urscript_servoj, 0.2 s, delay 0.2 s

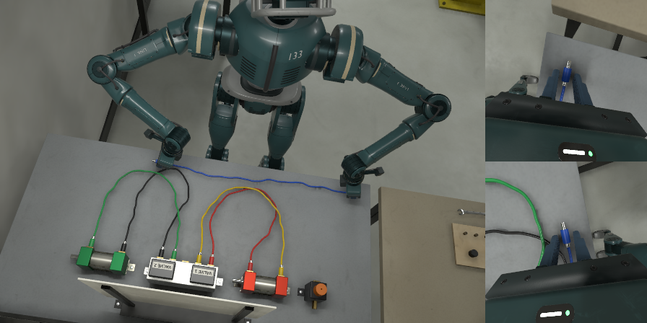R joints 58 62 -92 121 -127 91 158, 324 -313 20, -2 -34 -94, -100 4 0, 27. L joints 57 74 -92 120 -128 82 146, 321 388 20, 0 33 -94, 100 2 1, 27. Torso joints 478. Base. Camera 910 -77 1343, -43 3 -90, -13 99 10
servoj([1.0085, 1.0753, -1.6068, 2.1147, -2.2209, 1.5881, 2.7532]) # right
rq_move(192) # right
servoj([0.9977, 1.2852, -1.6064, 2.0912, -2.2403, 1.4340, 2.5524]) # left
rq_move(192) # left
set_torso([0.478])
set_base([0.000, 0.000, 0.0000])

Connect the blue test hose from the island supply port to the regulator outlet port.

servoj([0.9946, 1.0755, -1.6126, 2.0981, -2.2361, 1.5675, 2.7466]) # right
servoj([0.9861, 1.2770, -1.6094, 2.0644, -2.2390, 1.4164, 2.5482]) # left
